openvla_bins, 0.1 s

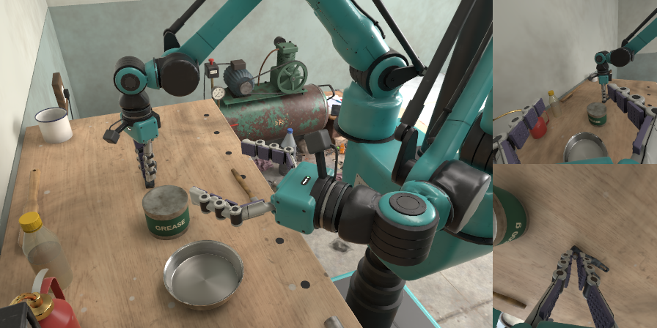R -247 20 946, -1 81 59, -68 -43 59, 10. L -39 7 547, -85 -26 46, 53 -53 66, 116. Camera 619, 1 -81 -59

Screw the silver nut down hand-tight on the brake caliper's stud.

128 128 128 128 128 128 56 128 128 128 128 128 128 255
